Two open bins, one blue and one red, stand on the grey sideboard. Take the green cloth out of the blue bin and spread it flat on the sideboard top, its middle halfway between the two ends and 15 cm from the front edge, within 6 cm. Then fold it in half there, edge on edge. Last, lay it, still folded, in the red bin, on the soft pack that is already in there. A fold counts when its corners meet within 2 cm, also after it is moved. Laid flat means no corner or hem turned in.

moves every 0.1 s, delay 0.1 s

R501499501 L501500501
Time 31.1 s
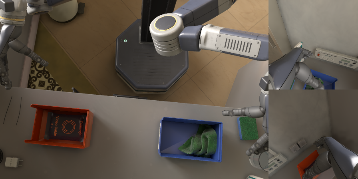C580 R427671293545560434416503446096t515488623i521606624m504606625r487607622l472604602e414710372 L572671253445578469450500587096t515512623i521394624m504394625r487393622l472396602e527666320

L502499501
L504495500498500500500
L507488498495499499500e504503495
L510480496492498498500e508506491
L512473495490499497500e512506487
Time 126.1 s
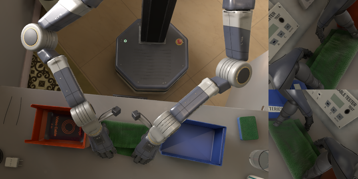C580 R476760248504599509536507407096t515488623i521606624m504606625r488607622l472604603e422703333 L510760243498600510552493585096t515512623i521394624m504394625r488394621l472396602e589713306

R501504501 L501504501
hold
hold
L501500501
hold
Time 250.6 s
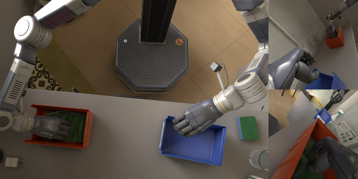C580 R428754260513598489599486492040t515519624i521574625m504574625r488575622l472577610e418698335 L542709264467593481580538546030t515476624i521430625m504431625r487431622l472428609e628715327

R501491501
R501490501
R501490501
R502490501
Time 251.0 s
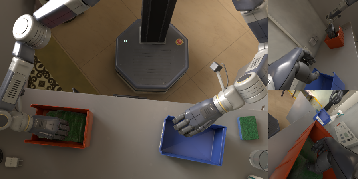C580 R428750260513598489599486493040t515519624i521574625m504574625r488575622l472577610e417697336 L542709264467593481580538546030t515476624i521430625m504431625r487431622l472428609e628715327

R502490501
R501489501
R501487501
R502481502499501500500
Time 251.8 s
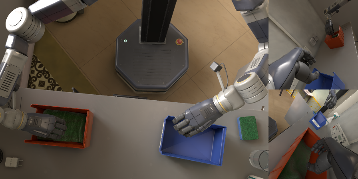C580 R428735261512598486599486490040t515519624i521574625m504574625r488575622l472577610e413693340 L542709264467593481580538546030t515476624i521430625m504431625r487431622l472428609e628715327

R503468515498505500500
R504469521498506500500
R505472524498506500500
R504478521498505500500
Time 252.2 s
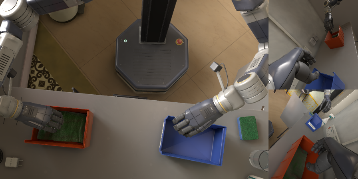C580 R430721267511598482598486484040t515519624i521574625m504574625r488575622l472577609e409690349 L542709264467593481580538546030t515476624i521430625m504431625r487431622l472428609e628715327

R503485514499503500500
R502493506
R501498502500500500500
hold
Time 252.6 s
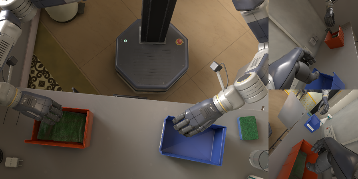C580 R430716272510598480597486480040t515519624i521574625m504574625r488575622l472577609e407690356 L542709264467593481580538546030t515476624i521430625m504431625r487431622l472428609e628715327

hold
hold
hold
hold
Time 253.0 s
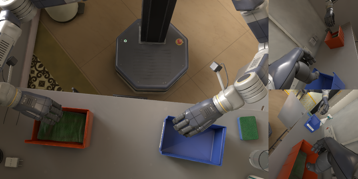C580 R430716272510598480597486480040t515519624i521574625m504574625r488575622l472577610e407690356 L542709264467593481580538546030t515476624i521430625m504431625r487431622l472428609e628715327

hold
hold
hold
hold
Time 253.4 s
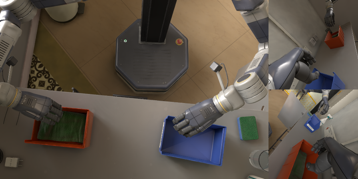C580 R430716272510598480597486480040t515519624i521574625m504574625r488575622l472577610e407690356 L542709264467593481580538546030t515476624i521430625m504431625r487431622l472428609e628715327

hold
hold
hold
hold
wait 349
done
